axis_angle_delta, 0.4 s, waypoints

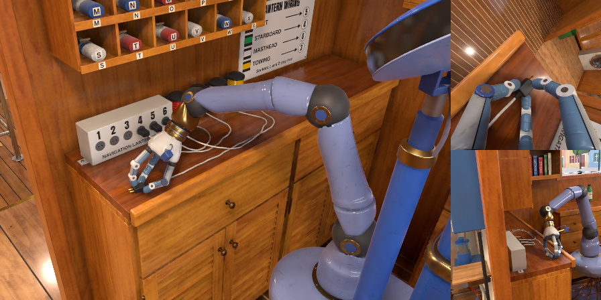R 505 315 20, 11 63 -77, 92 22 31, 25, tips 0 -19 146, 18 10 147, -18 11 147. Base. Camera -248 764 691, 59 -59 -55, -68 -73 4

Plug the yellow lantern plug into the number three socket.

position: 0.1 0.1 -0.2; rotation: -0.21 -0.97 0.15 0.3; gripper: 0.0; thumb: 0.0 1.2 -0.6; index: -1.8 -1.0 -1.0; middle: 1.7 -1.2 -1.0
base: 0.0 0.0 0.0
